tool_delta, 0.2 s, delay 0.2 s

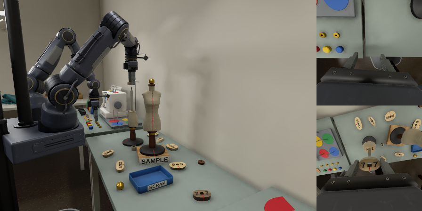R -156 56 1127, 0 100 0, 37 0 -93, 63. L -420 296 1237, 0 100 0, 39 0 -92, 67. Base. Camera 429, 0 17 99, 100 0 0

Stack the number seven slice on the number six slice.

R502502521500500500498 L500500500 B500500500
